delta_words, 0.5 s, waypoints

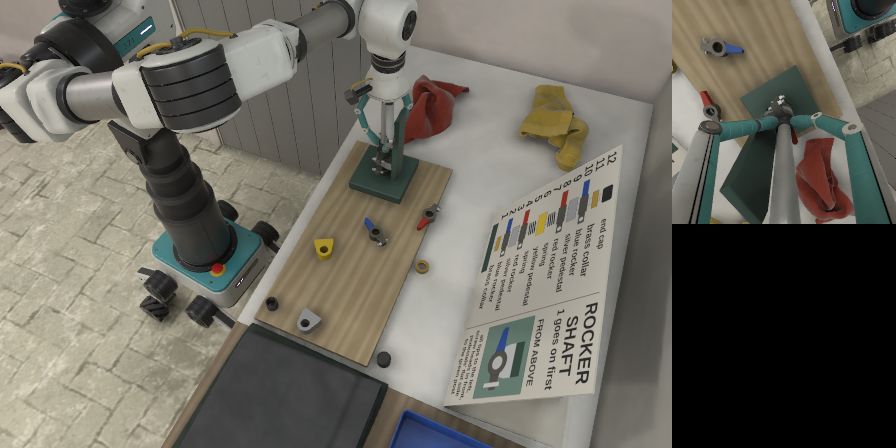R 60 812 747, 0 100 0, -9 0 100, 17, tips 0 -15 199, 14 8 199, -13 7 199. Camera 937, -4 83 56, 100 5 0

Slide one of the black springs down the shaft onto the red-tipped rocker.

R down 4 near 1 tipaway 0 open 5t500498500i503501500m497502500
